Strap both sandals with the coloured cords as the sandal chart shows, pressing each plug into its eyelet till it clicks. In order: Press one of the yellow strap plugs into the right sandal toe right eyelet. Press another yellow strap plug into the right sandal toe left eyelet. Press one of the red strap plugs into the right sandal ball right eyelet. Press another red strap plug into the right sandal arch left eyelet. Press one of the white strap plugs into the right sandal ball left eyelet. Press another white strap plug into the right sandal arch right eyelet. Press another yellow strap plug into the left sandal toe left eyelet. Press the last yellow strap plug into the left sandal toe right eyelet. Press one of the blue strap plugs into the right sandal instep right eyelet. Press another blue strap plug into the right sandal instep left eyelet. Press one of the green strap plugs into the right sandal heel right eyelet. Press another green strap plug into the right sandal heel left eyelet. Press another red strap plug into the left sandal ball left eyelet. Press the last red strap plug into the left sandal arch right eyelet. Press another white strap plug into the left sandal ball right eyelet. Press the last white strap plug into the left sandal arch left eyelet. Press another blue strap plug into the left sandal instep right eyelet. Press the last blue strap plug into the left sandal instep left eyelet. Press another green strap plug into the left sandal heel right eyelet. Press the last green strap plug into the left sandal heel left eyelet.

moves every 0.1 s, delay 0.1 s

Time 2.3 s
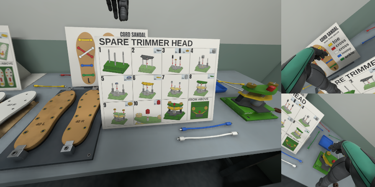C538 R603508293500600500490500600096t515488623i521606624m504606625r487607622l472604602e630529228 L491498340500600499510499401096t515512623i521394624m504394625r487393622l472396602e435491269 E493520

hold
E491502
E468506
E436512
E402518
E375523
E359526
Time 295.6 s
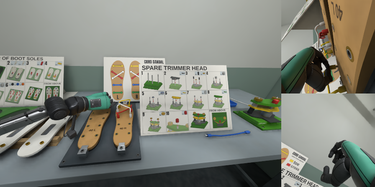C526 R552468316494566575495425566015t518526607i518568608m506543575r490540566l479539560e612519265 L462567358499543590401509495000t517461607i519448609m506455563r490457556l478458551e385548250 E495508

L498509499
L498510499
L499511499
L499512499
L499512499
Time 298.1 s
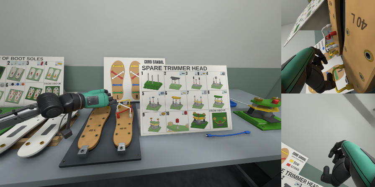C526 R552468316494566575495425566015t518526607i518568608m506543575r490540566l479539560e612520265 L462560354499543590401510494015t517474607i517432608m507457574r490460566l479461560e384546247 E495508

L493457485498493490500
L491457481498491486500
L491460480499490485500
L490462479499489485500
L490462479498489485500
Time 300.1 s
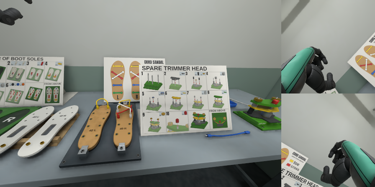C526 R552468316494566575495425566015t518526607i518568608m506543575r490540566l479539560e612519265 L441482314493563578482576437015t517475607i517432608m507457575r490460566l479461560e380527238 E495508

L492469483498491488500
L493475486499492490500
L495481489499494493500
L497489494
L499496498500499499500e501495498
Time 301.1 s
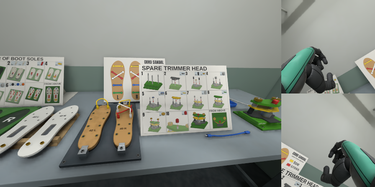C526 R552468316494566575495425566015t518526607i518568608m506543575r490540566l479539560e611520266 L437468306494566575505575434015t517475607i517432608m507457575r490460566l479461560e385518244 E495508

R500478495e493485503 L501479496e506487507
R501474496e492481502 L501474496e507481505
R501472498e491479502 L500472497e508480506
R500473500e492479500 L500473499e507480504
R500478501e495481498 L500478501e505482501
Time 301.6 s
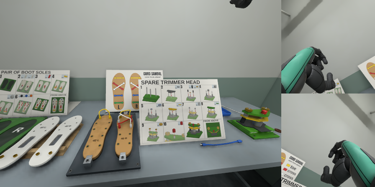C522 R552468321494565576495424565015t518526607i518568608m506543575r490540566l479539560e607525274 L437469311494565576505576435015t517475607i517432608m507457575r490460566l479461560e388524253 E495508

R500481501e497484497 L500481501e503483499
R500479500e497482497 L500479501e503482499
R499480500e498483496 L500480500e503483498
R500480501e496483497 L500480501e504483499
R500479501e495481498 L500478502e505482499
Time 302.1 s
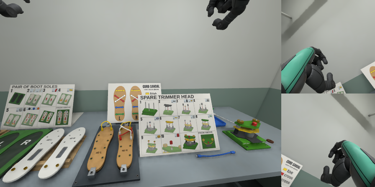C519 R551472328494565575494424565015t518526607i518568608m506543575r490540566l479539560e604530280 L436473318494565576505576435015t517475607i517432608m507457575r490460566l479461560e389529260 E495508

R500480502e496483498 L500480502e505483500
R499484502e495486499 L500484502e505486501
R499485503e495488499 L500486502e505488501
R500489503e496491499 L500489503499500500500e504491501
R500496502499500500500e496498501 L499496502e504498504
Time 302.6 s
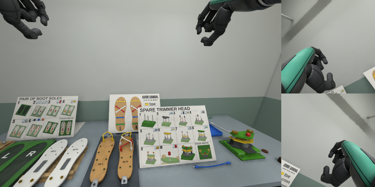C515 R550477336493565575495424565015t518526607i518568608m506543575r490540566l479539560e601536286 L436478326494566575506576435015t517475607i517432608m507457575r490460566l479461560e392535267 E495508

R500501501e496502503 L500501502
hold
hold
hold
hold
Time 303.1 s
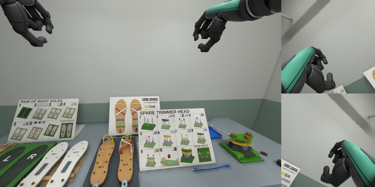C515 R550479337493566575494425566015t518526607i518568608m506543575r490540566l479539560e600537287 L436480327494566575505575434015t517475607i517432608m507457575r490460566l479461560e392536267 E495508

B501496503
B504488508
B507479514
B509471519
B512463525
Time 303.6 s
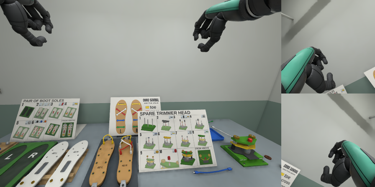C515 R550478337494566575494425566015t518526607i518568608m506543575r490540566l479539560e600537286 L435480327494566575506575434015t517475607i517432608m507457575r490460566l479461560e392536268 E495508

B515455530
B517449534
B519443538
B521438542
B523435545
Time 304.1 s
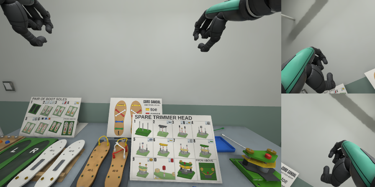C515 R550478337494566575494425566015t518526607i518568608m506543575r490540566l479539560e601537287 L435479327494566575506575434015t517475607i517432608m507457575r490460566l479461560e393536268 E495508

B523433546
B524431547
R499500501 B524430547
B524431546
B523434544
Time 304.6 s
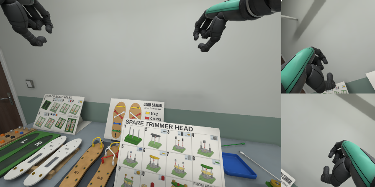C515 R550479337494566575494425566015t518526607i518568608m506543575r490540566l479539560e598537284 L436479327494566575505575434015t517475607i517432608m507457575r490460566l479461560e390536268 E495508

B522437543
B520441540
B518446536
B515453531
B513460527
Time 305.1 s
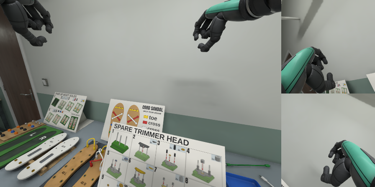C515 R550479337493566575495425566015t518526607i518568608m506543575r490540566l479539560e598537285 L436479327494566575505575434015t517475607i517432608m507457575r490460566l479461560e390536268 E495508

B510468522
B508476517
B505485510
B502493504
hold
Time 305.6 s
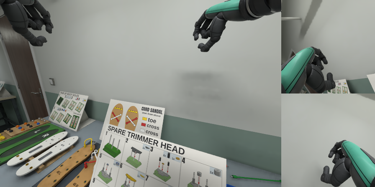C515 R550479337493566575495425566015t518526607i518568608m506543575r490540566l479539560e599537286 L436479327494566575505575434015t517475607i517432608m507457575r490460566l479461560e391536267 E495508

hold
hold
hold
hold
E493508
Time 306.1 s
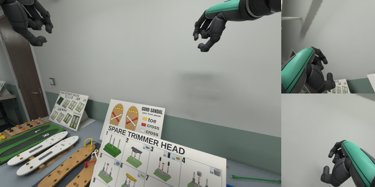C515 R550479337493566575494425566015t518526607i518568608m506543575r490540566l479539560e600537287 L436479327494566575505575434015t517475607i517432608m507457575r490460566l479461560e392536268 E495508

E473532
E446565
E423592
E415602
E425590
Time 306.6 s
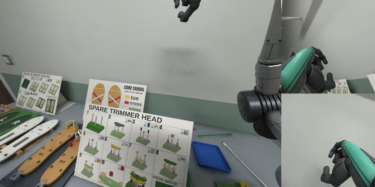C533 R520471347474566571478425562015t518526607i518568608m506543575r490540566l479539560e581530312 L412472308475566571522575438015t517475607i517432608m507457575r490460566l479461560e385529240 E480526

E450560
hold
hold
hold
hold
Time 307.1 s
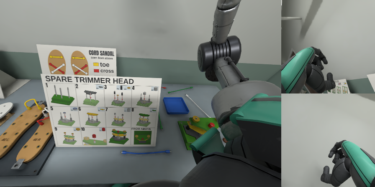C544 R498467350463566565467425557015t518526607i518568608m506543575r490540566l479539560e565526326 L399468293463566565533575443015t517475607i517432608m507457575r490460566l479461560e385524221 E470538

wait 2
R499503489496502500500
R497507477491504499500
R495510465487506499500e494474497
R495512460484507498500e503465492
R498515464483508497500e514460487
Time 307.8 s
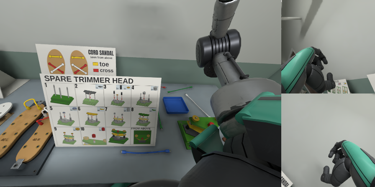C544 R497470342466573559470432567015t517526607i518568608m506543575r490540566l479539560e562521326 L399468293463566565533575443015t517475607i517432608m507457575r490460566l479461560e385524221 E470538

R503517473483508496500e525461482
R511520491484509495500e531469480
R518524508485510492500e528483484
R521526520486510491500e525492487
R522525524487510490500e522494488
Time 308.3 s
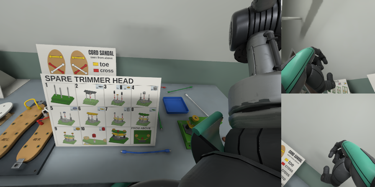C544 R501481332481589541478455587015t517526607i518568608m506543575r490540566l479539560e574505318 L399468293463566565533575443015t517475607i517432608m507457575r490460566l479461560e384525222 E470538

R522526525488510490500e519496489
R522526525488510489500e515496490
R523526525488510490500e513496491
R523527525488510490500e510495492
R522529526488511490500e508497494
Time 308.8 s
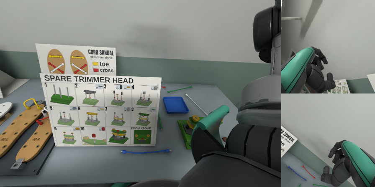C544 R513495344504598521490480597015t517526607i518568608m506543575r490540566l479539560e584502312 L399468293463566565533575443015t517475607i517432608m507457575r490460566l479461560e385524221 E470538

R520532525488510491500e505498496
R512539522491508495500e506502497
R502546519494505500500e509509499
R493551515498502504500
R489551511499500506500
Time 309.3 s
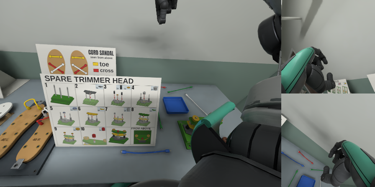C544 R521514355516599501503498600015t517526607i518568608m506543575r490540566l479539560e588503310 L399468293463566565533575443015t517475607i517432608m507457575r490460566l479461560e385525221 E470538

R487551509500499508500
R486550510500500509500
R486550510501500508500
R486551510501500508500
R486551509500499508500
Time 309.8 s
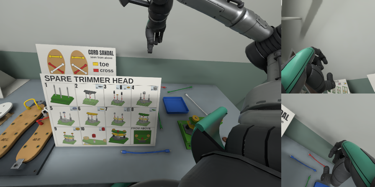C544 R514541361504600500504500600015t517526607i518568608m506543575r490540566l479539560e592514312 L399468293463566565533575443015t517475607i517432608m507457575r490460566l479461560e385524221 E470538

R487551510500500509500
R487551510500500509500e503514501
R487552510501500508500e499512503
R486551510501499508500e498512504
R486551510501499508500
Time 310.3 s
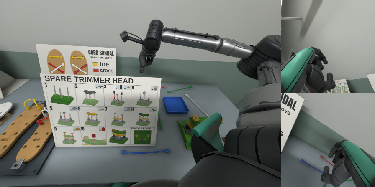C544 R506568366489599500503500600015t517526607i518568608m506543575r490540566l479539560e593523314 L399468293463566565533575443015t517475607i517432608m507457575r490460566l479461560e385524221 E470538

R487551510500500508500
R489551509500500507500
R492549506501500506500
R495545504501500504500e493510505
R498536502
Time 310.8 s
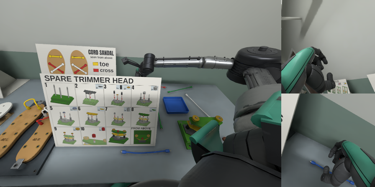C544 R500594371477597500502501600015t517526607i518568608m506543575r490540566l479539560e590530317 L399468293463566565533575443015t517475607i517432608m507457575r490460566l479461560e385524221 E470538

R499526501
R500515500
hold
hold
R500499500
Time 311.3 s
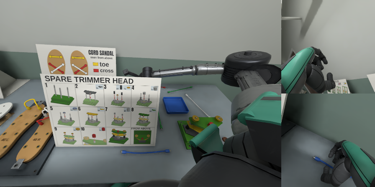C544 R499607371476597500502500600015t517526607i518568608m506543575r490540566l479539560e587533318 L399468293463566565533575443015t517475607i517432608m507457575r490460566l479461560e385525221 E470538

hold
hold
hold
R500500501
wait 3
R495505501t500505500i500495500
R490511502t500505498i500495498m500500499r500500499l500500499
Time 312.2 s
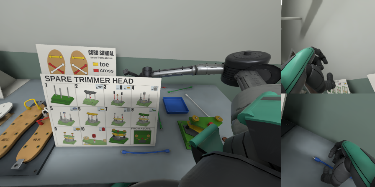C544 R499607372476597500502500600015t517526607i518568608m506543575r490540566l479539560e587533318 L399468293463566565533575443015t517475607i517432608m507457575r490460566l479461560e385525221 E470538

R488515503t500502500i500498500m500501500r499500500l500500499
R489514504t500500499i500498499r499500500
R494508503t500505498i501493497m500500498r500500498l500500498
R498502500t500501500i500498500m500499500r500500501l500500501
Rt500503499i500496499m500500499r501500500l501500500
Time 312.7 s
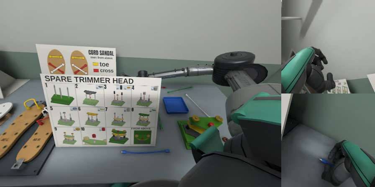C544 R494613373476597500502500600004t518532605i518560606m506543573r490540565l479539558e581535321 L399468293463566565533575443015t517475607i517432608m507457575r490460566l479461560e385525221 E470538

Rt500498502i499503502m500500501r500500502l500500501
R500500500t500499501
R500501500
R500502500
R500502500
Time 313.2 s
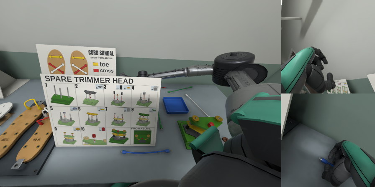C544 R494613373476597500502500600007t517531606i518563608m506543574r490540566l478539559e581535321 L399468293463566565533575443015t517475607i517432608m507457575r490460566l479461560e385525221 E470538

R500502500
R500503500
R500503500
R500502500
R500502500
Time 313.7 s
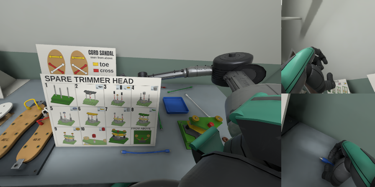C544 R494614373476597500502500600007t517531606i518563608m506543574r490540566l478539559e581536322 L399468293463566565533575443015t517475607i517432608m507457575r490460566l479461560e385525221 E470538

R500503500
R500500500
Rt500500501
hold
hold
hold
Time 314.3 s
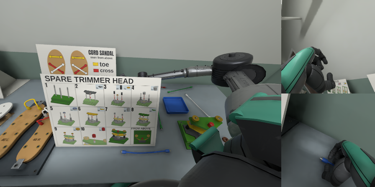C544 R494614373476597500502500600007t518531606i518563608m506543574r490540566l478539559e581536322 L399468293463566565533575443015t517475607i517432608m507457575r490460566l479461560e385525221 E470538

hold
Rt500502500i500497500
Rt500505500i501495500
R500500500
Ri501495500
Ri500495500
Ri500495500
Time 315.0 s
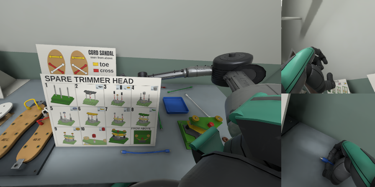C544 R494614373476597500502500600000t518536606i519557608m506543574r490540566l478539559e581536322 L399468293463566565533575443015t517475607i517432608m507457575r490460566l479461560e385525221 E470538

Rt500498500i500499500
Rt500505497i501493496m500500499r500500498l501500499
Rt502513493i503487492m500500497r500500497l501500497
Rt502515491i503485490
Rt501510495i502490495m500500497r500500497
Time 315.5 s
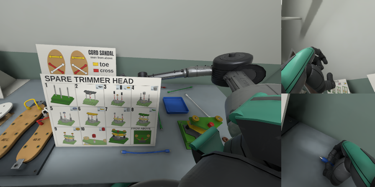C544 R494614373476597500502500600000t518537605i519553607m506543572r490540564l479539558e581536321 L399468293463566565533575443015t517475607i517432608m507457575r490460566l479461560e385525221 E470538

R500497500t500507497i501493497m500500497r500500497l501500498
R500494499t501507497m500500497l501501498
R500491497t501508496i502492496m500500497r500500497l500501498
R500490495m500500497r500500497l500500498
R500493496m500500497l500500498
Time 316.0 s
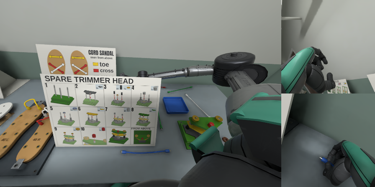C544 R494611372476597500502500600000t518537606i523553608m506543567r490540560l479540554e582535321 L399468293463566565533575443015t517475607i517432608m507457575r490460566l479461560e385525221 E470538

Rm500500497r500501497l500501498
Rm500501498l500501498
Rm500501498
Rm500501499r500501499l500501499
hold
R502493499
R505481499m500501499r499502499
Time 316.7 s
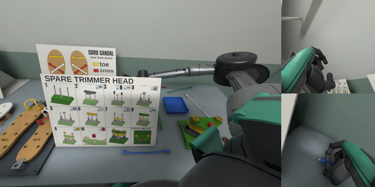C544 R494611372476597500502500600000t518537606i524553608m506544563r490541557l478542551e582535321 L399468293463566565533575443015t517475607i517432608m507457575r490460566l479461560e385525221 E470538

R510467500
R513456500
R515451500t501510495i497492495
R515449500t501512494i497490494e518487488
R514449500t502513493i497489493e516486489
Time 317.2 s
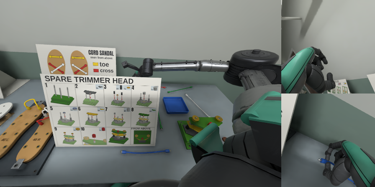C544 R499594372476597501502500600000t518537606i525552608m506545562r490543556l478542551e590531317 L399468293463566565533575443015t517475607i517432608m507457575r490460566l479461560e384525221 E470538

R512448499t502515491i497487491
R506448498501498498500t504517490i502484489
R496447498503496497500t505518488i504483487
R488448497504495495500
R482449497505494494500t504517490i503484489
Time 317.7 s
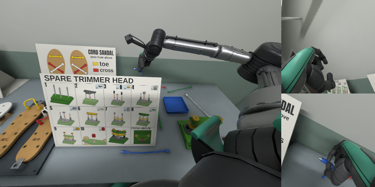C544 R504567371478597502499498600000t516538606i519553608m506545562r490543556l478542551e595525313 L399468293463566565533575443015t517475607i517432608m507457575r490460566l479461560e384524221 E470538

R479450497506493494500t503512493i502488492r500501499l500500499e481478508
R478451497506493495500t503509496i502491495e479476507
R479450496505493495500e478476506
R479450496505493494500e477477505
R479450496506493494500e475477504
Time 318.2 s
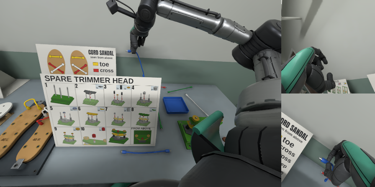C544 R494541370487599509487489599000t515538606i519553608m506545562r490544555l478542550e585514317 L399468293463566565533575443015t517475607i517432608m507457575r490460566l479461560e385525221 E470538

R479451496506493494500e475477502
R479450496506493495500l501500501e475476500
R480451496506493495500
R480451496506493495500
R480451496506494494500
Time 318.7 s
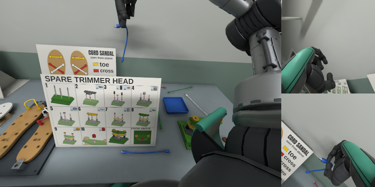C544 R483516368495598518473481595000t515538607i519553608m506545562r490544555l478542551e571502318 L399468293463566565533575443015t517475607i517432608m507457575r490460566l479461560e385525221 E470538

R480452497506494495500
R481456497506494495500e473478490
R484463497505494496500t503510495i502490494
R488470497504496497500i502491494
R493480498503497498500
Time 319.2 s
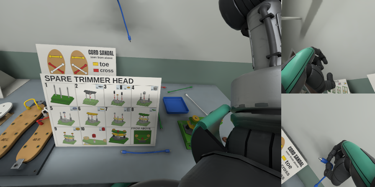C544 R474493367502596527461476589000t515538607i519553609m506545562r490544555l478542551e557491314 L399468293463566565533575443015t517475607i517432608m507457575r490460566l479461560e385524221 E470538

R497491499
hold
hold
hold
hold
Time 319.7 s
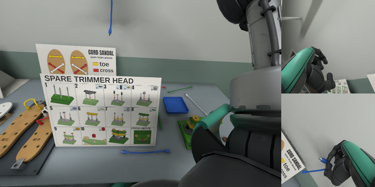C544 R472487366504596529458475587000t515538606i519553609m506545562r490544555l478542551e553489313 L399468293463566565533575443015t517475607i517432608m507457575r490460566l479461560e385524221 E470538

R500500500
hold
R501500500
hold
hold
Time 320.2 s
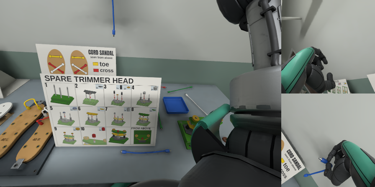C544 R472487366503595530458475587000t515538606i519553609m506545562r490544555l478542551e553489313 L399468293463566565533575443015t517475607i517432608m507457575r490460566l479461560e385524221 E470538

hold
hold
B499502501
B497506504
B493513509
